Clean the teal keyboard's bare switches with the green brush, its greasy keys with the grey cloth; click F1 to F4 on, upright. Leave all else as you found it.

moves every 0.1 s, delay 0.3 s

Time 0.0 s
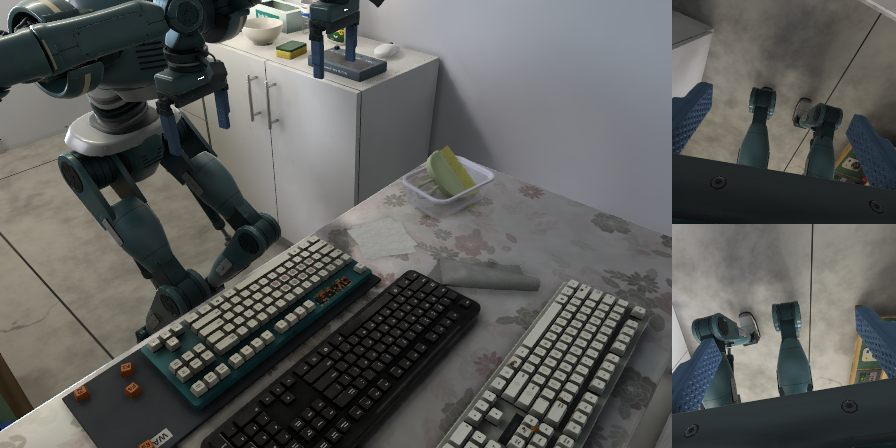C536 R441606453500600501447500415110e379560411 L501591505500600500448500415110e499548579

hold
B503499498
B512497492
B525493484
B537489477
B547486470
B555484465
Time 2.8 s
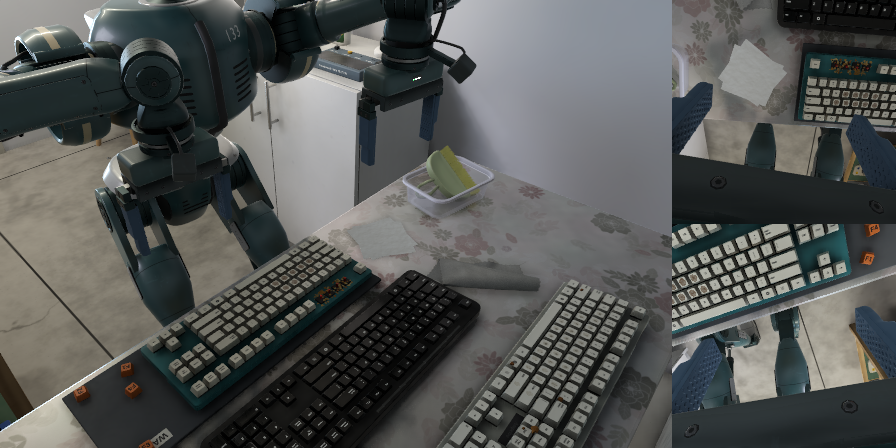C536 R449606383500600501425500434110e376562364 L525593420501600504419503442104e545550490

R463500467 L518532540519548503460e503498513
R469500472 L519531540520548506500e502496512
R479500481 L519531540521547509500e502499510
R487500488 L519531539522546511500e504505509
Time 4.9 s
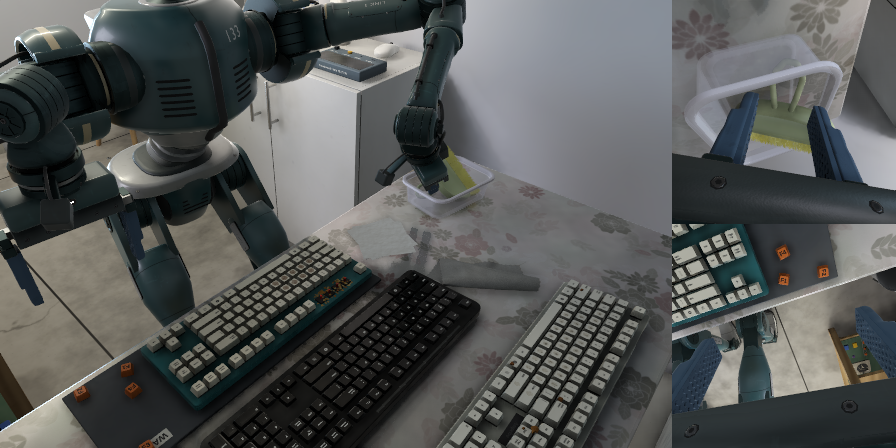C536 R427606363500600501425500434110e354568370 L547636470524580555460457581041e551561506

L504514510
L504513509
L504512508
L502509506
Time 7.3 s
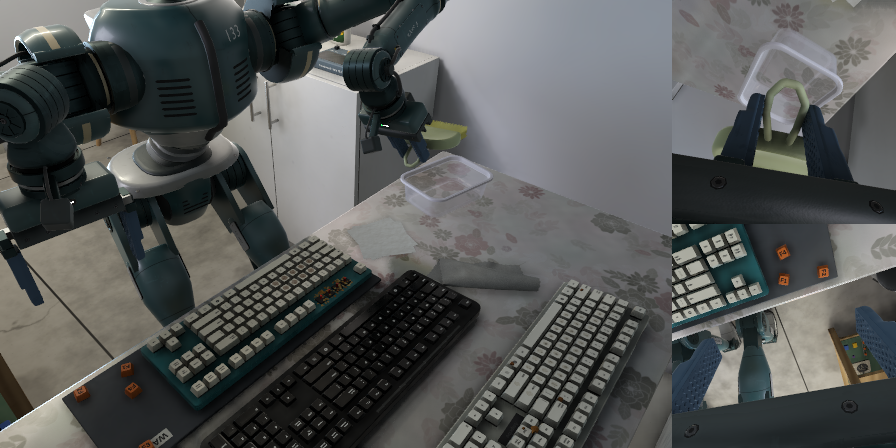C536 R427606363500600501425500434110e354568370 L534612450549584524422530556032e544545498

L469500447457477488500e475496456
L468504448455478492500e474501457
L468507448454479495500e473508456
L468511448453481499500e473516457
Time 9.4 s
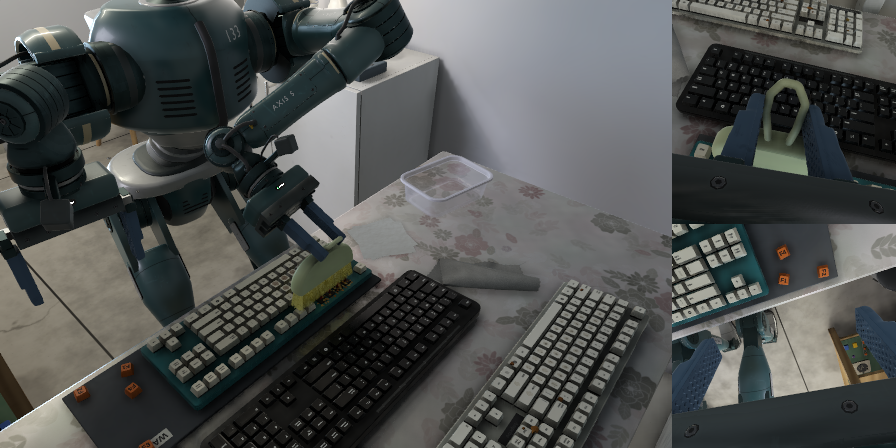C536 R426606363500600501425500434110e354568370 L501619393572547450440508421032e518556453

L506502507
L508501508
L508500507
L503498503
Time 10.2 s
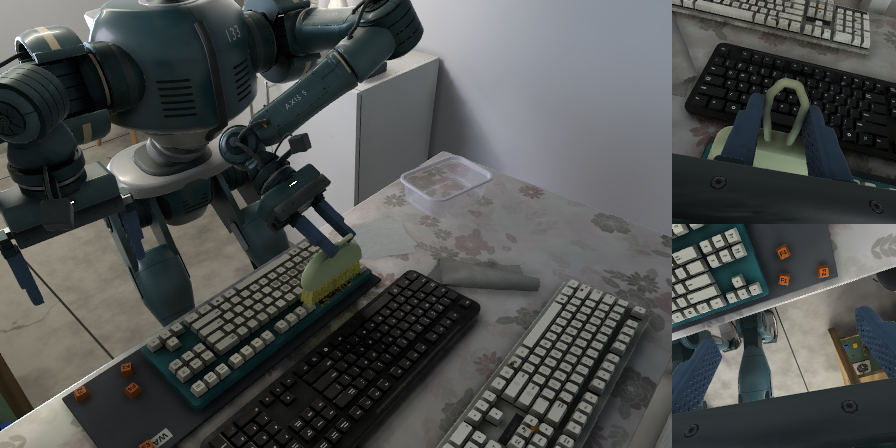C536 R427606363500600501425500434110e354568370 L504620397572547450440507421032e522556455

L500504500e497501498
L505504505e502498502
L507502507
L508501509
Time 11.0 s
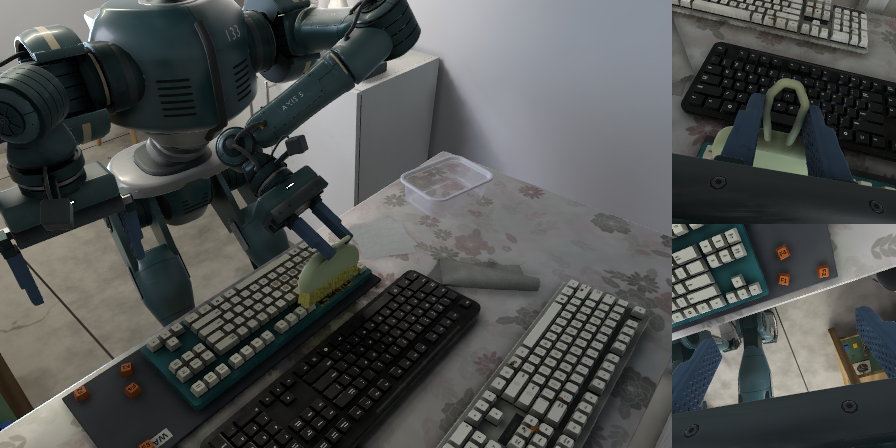C536 R427606363500600501425500434110e354568370 L504620396572547449440507421032e521556454

L490498489
L493502494
L499504500
L505504505
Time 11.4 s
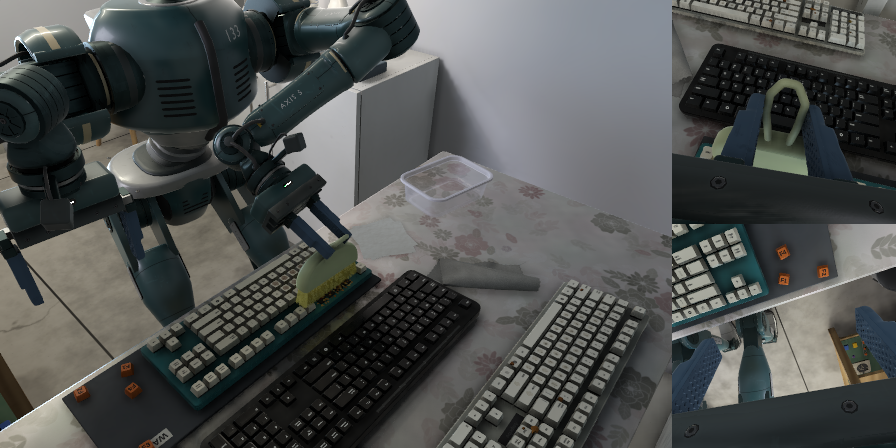C536 R427606363500600501425500434110e354568370 L502619394572547450440507420032e519557453

L507502507
L508501508e505497505
L507500507e504495505
L505496505
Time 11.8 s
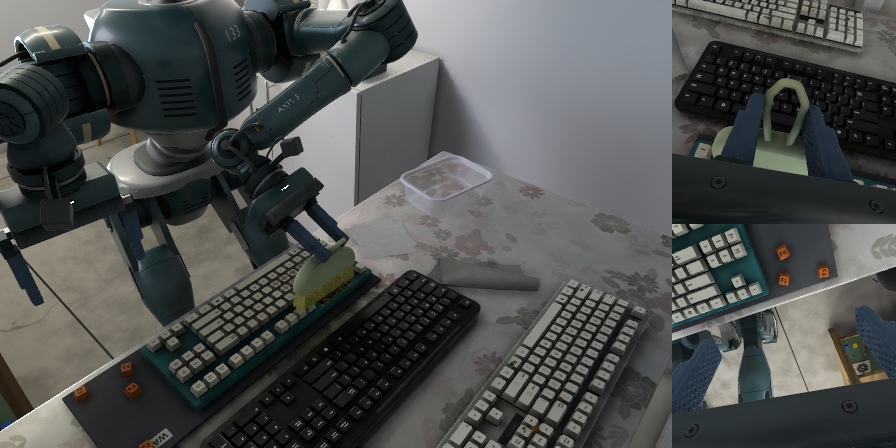C536 R427606363500600501425500434110e354568370 L503620395572547450440507421032e520557454

L502490501
L499485499
L498483498
L499485499
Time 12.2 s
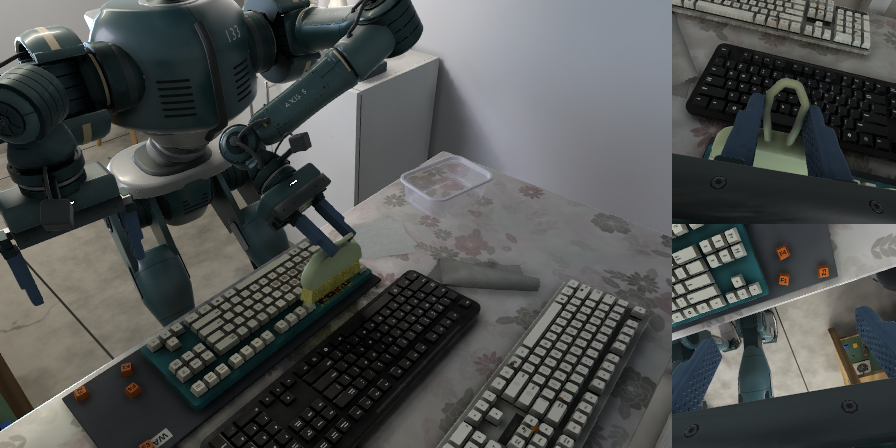C536 R427606363500600501425500434110e354568370 L505619397572547449440507421032e522556455

L499489499
L500493499
hold
L500500500
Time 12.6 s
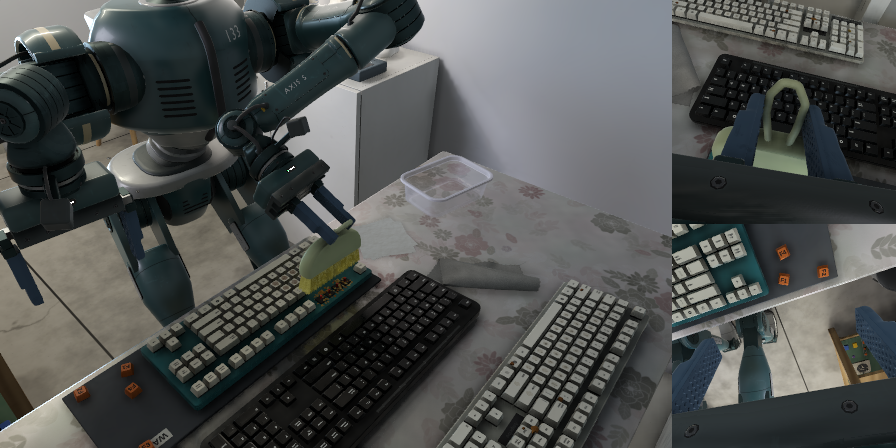C536 R427606363500600501425500434110e354568370 L504613397572547450440507421032e522552457

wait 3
L499502499
L498504498
L496508496499500499500
L495510495
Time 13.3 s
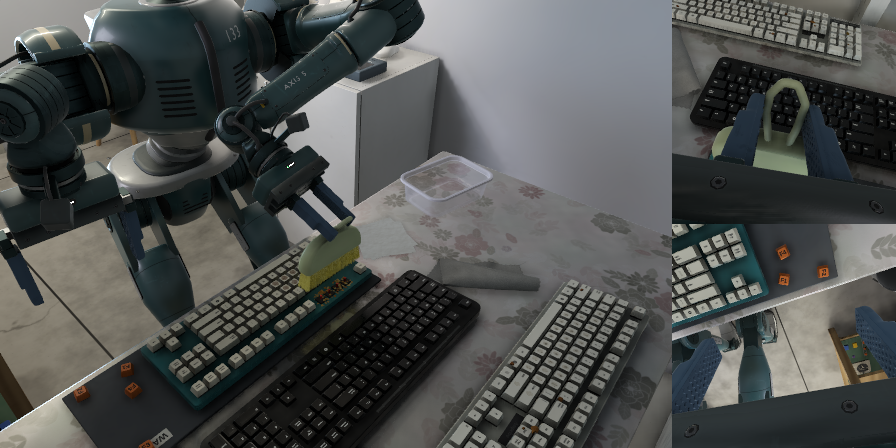C536 R427606363500600501425500434110e354568370 L504612396572547450440507421032e522552457

L494511494e491506491
L494511494e491505492
L495509495
L498506497500500499500
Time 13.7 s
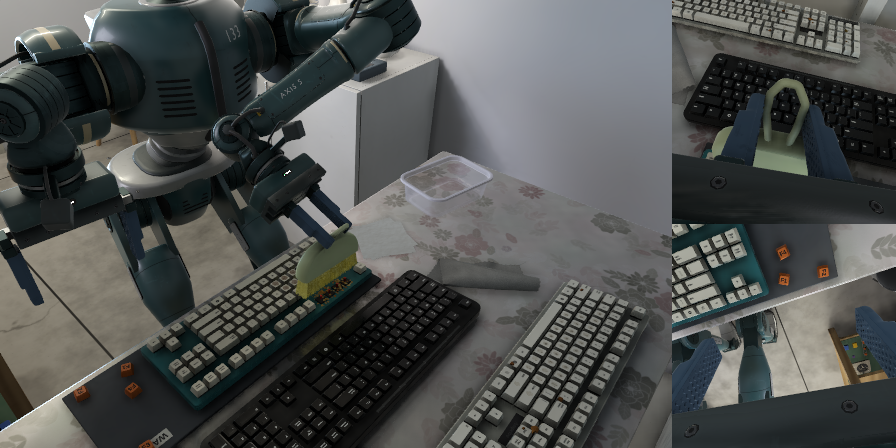C536 R427606363500600501425500434110e354568370 L503615395573546449440507420032e520554455

L500506500
L501507502
L504505504
L506502507
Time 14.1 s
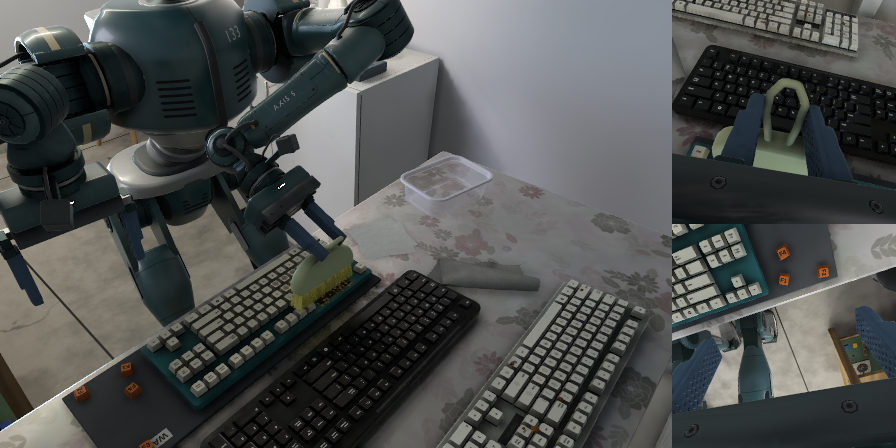C536 R427606363500600501425500434110e354568370 L501619393573546449440507420032e517556452

L507502508500500501500
L506502507
L504502504
hold
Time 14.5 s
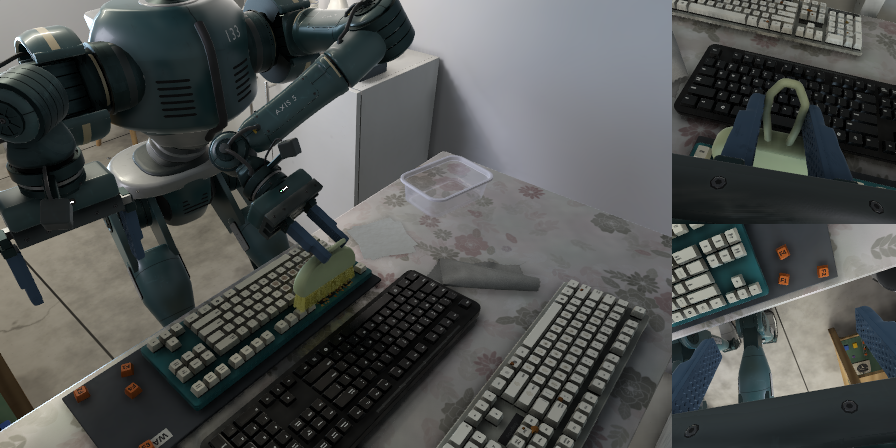C536 R427606363500600501425500434110e354568370 L503620395573545449440508421032e519557453

hold
L499499499
L497496497
L493496492
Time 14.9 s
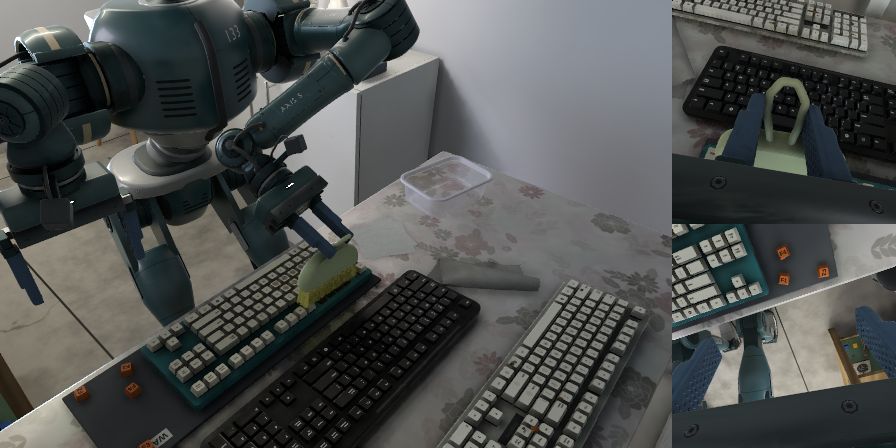C536 R426606363500600501425500434110e354568370 L504620396573545449440508420031e520557454

L490499489
L493503493
L500504500
L505504505e502498502
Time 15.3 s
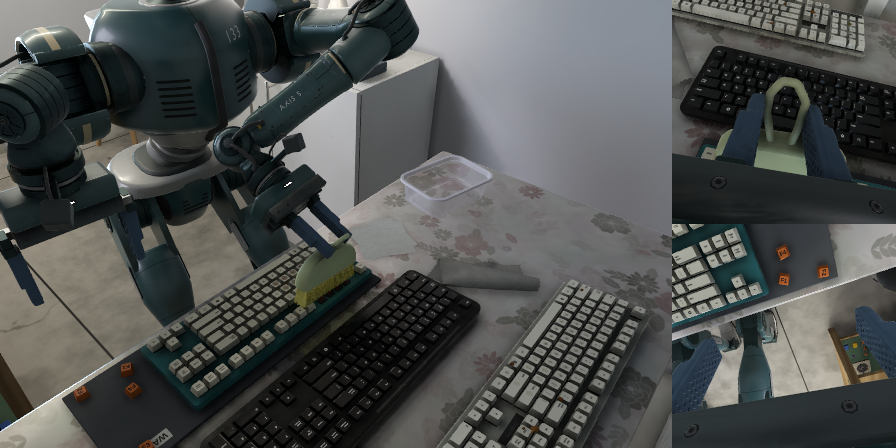C536 R427606363500600501425500434110e354568370 L502619394573546449440507420031e518557452

L508504508
L508504509
L508503509
L506498506
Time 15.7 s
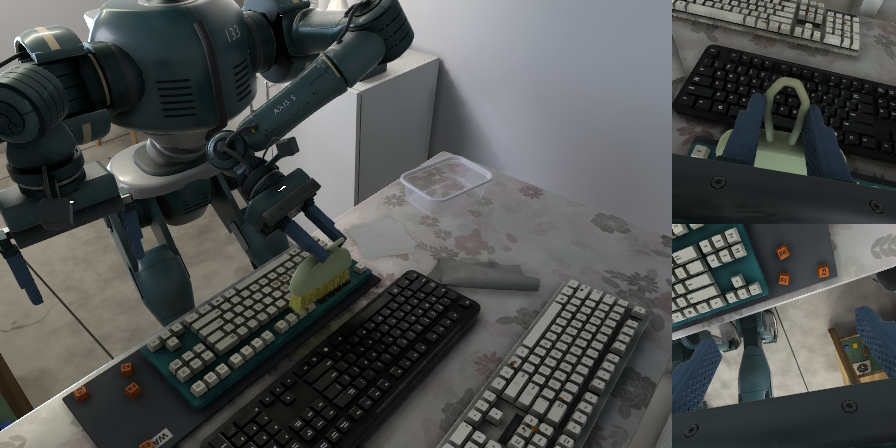C536 R426606363500600501425500434110e354568370 L502620394573545449440508420031e519557453

L502492502
L500485499
L499482498
L499484499
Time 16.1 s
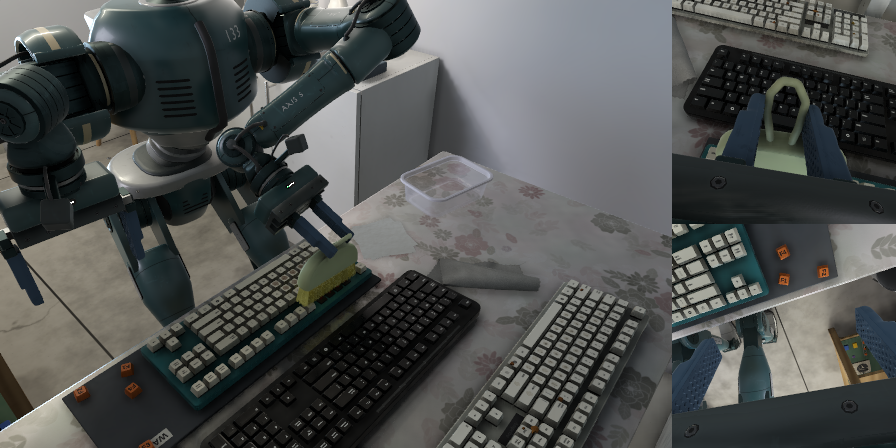C536 R427606363500600501425500434110e354568370 L504620397573546449440507421031e521556455

L499489499e498491502
L499494499
hold
L500500500
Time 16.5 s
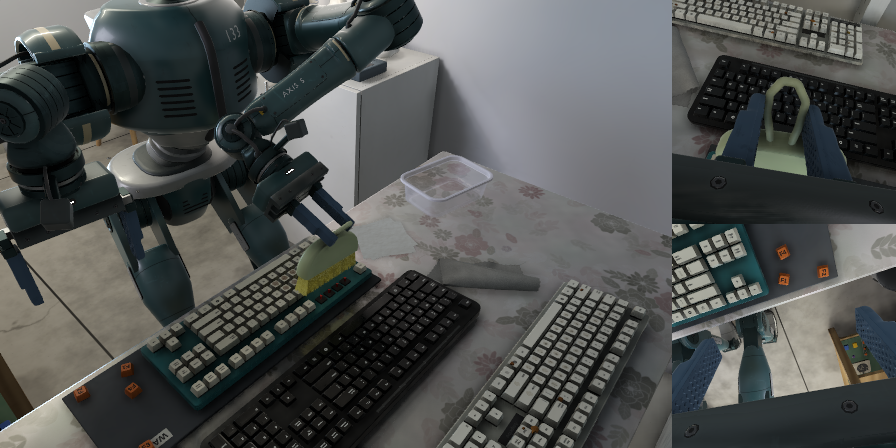C536 R427606363500600501425500434110e354568370 L504614396573546449440507420031e521553456

hold
L500500501
L501500503504501499500
L504501507510503497500
L508502514520506495500
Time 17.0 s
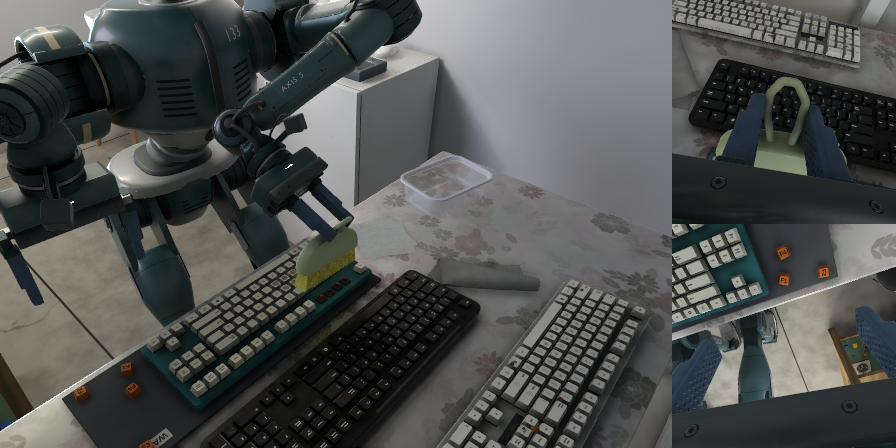C536 R427606363500600501425500434110e354568370 L504612396573546449440507420031e521551457

L513502523529508493500
L518500532538511493500
L523499540543513495500e515479528
L527498546545515498500e520480535
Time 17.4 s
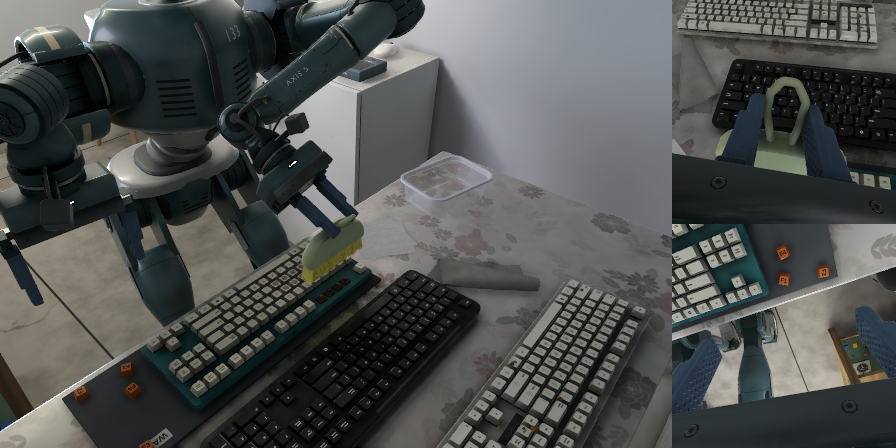C536 R427606363500600501425500434110e354568370 L506613400573552455436526428031e522549458

L529498549545517501500e523485540
L530500550545519504500e525492542
L530501551544520507500e524497542
L529503551543521511500e523502542
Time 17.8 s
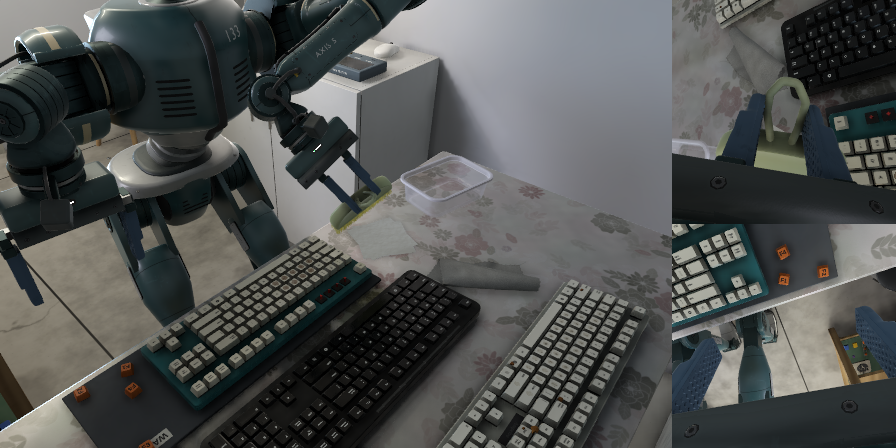C536 R427606363500600501425500434110e354568370 L517612420567571481426564478031e531540474

L529505551541523514500e521507541
L529508550539524517500e520511540
L529510550537524519500e517514537
L527511549534524522500e515517536
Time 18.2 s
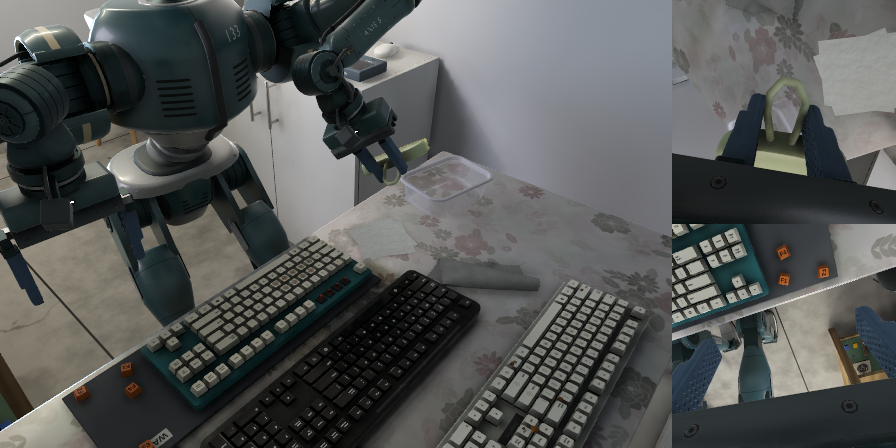C536 R427606363500600501425500434110e354568370 L528613439556583507420551531031e539540488

L526512548532524524500e513518533
L525515546529523526500e511520529
L523518542525521525500e508519523
L518524532519516521500e507518515
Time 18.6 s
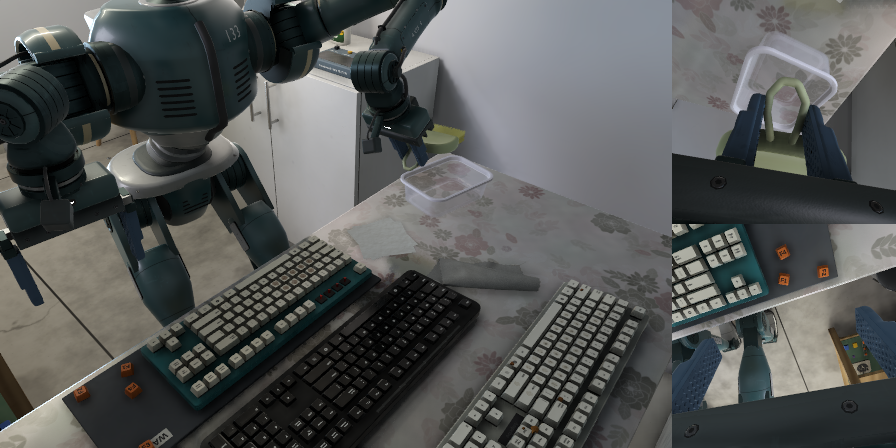C536 R427606363500600501425500434110e354568370 L540618462534586538434494575031e547547508

L512529521512511514500e505516503
L506534511506506507500
L502536504502503503500
L501533500
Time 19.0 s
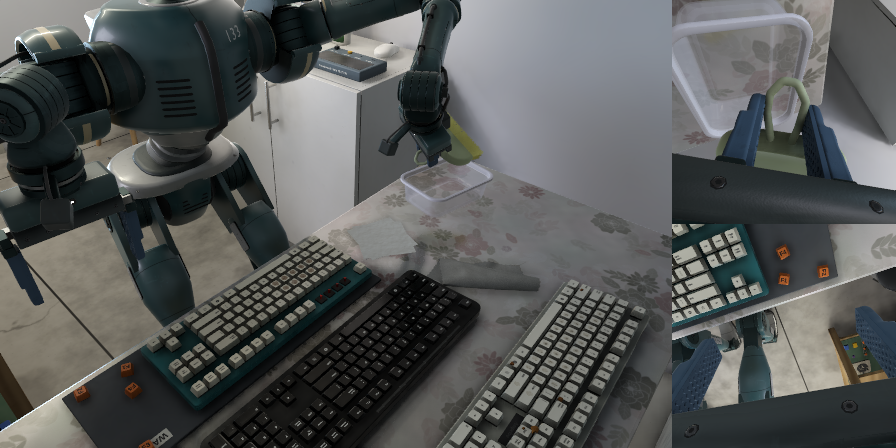C536 R427606363500600501425500434110e354568370 L547626476520582554458457580031e550553514

L500527499
L500520499
L500514500
L500509500
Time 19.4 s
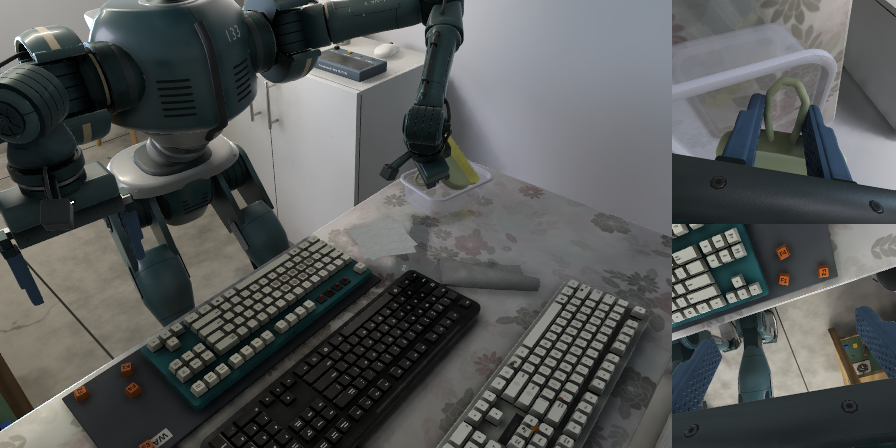C536 R427606363500600501425500434110e354568370 L548641478518581556464452580031e552561511

L500505500
hold
hold
hold
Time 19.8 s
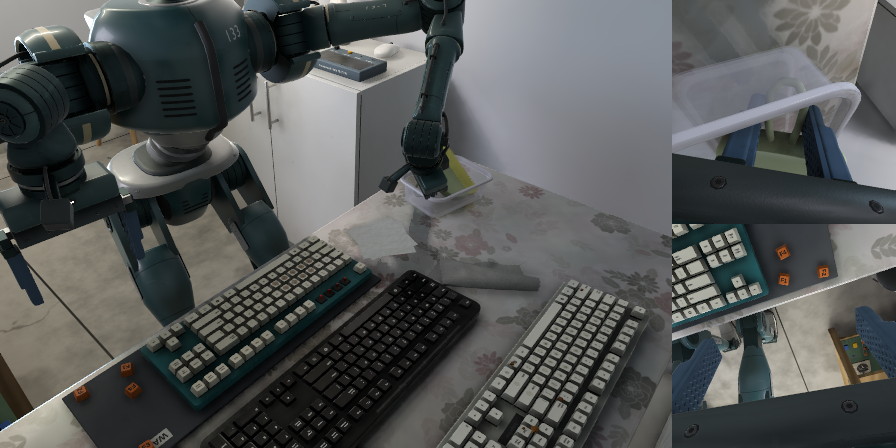C536 R427606363500600501425500434110e354568370 L549646478518581556464453580031e552563510

hold
L500501500500500500510
hold
L500500500
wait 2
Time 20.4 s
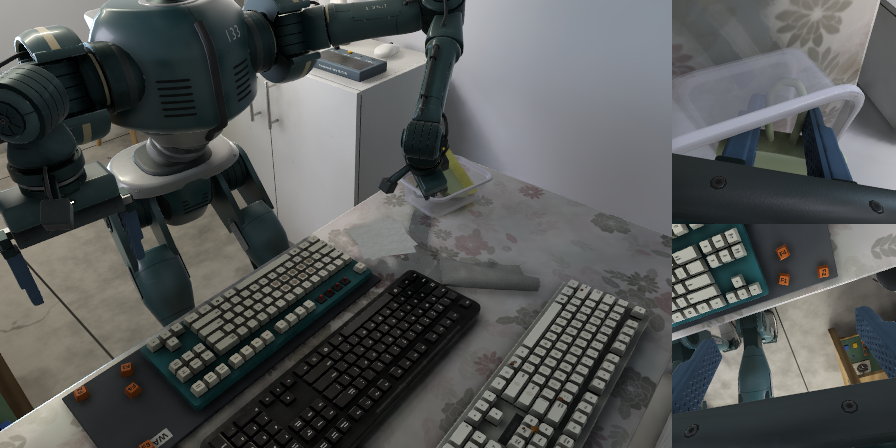C536 R427606363500600501425500434110e354568370 L549646478518581556464453580039e552564510

L499498498
L498494496
L497486490
L496478485
L496472477498498499500
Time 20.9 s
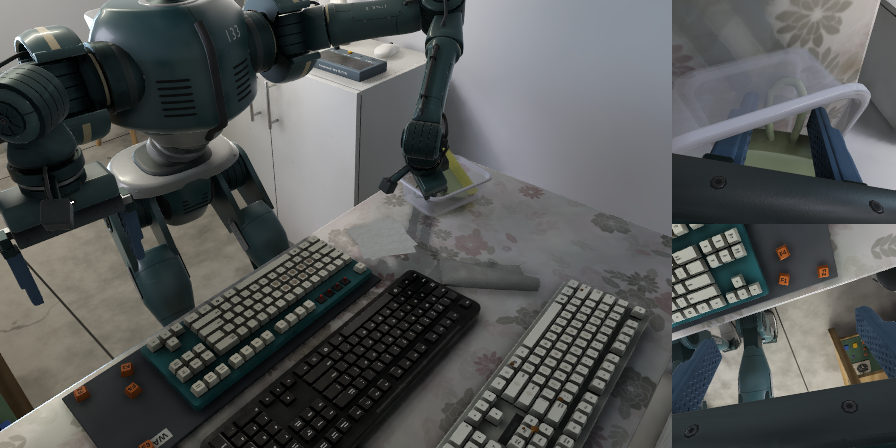C536 R427606363500600501425500434110e354568370 L548646477518581556464453580041e552563509

L498470470496494498500
L504473460491488496500
L510478452485483495509
L516487445481477494500
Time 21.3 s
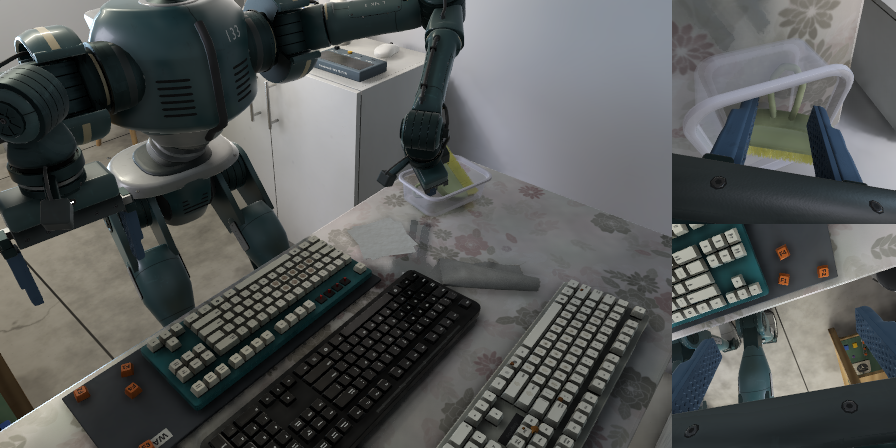C536 R427606363500600501425500434110e354568370 L547636470518582555462455580041e551559505

L521493441479473494500e496500481
L523498439478471495500e496504479
L523500439478470496500e495505478
L523504440479469499500
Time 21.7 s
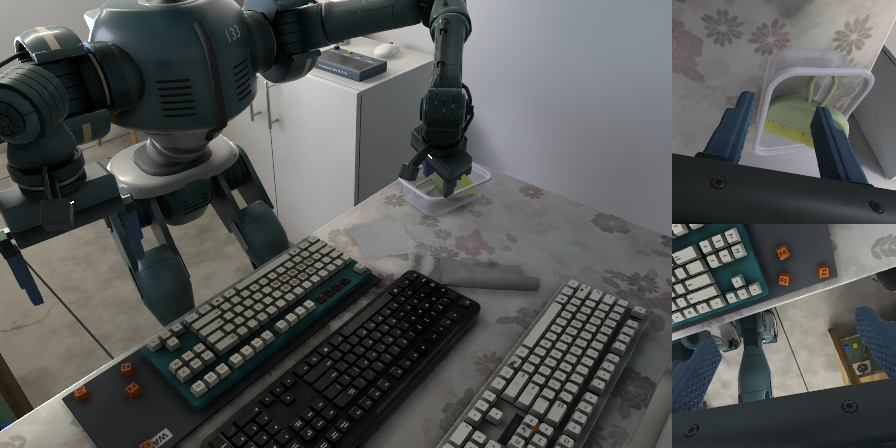C536 R426606363500600501425500434110e354568370 L551628452513590543441472576050e549557500

L522507443481470501500
L518514453484476501500
L513520466488482501500
L508524480493490500500
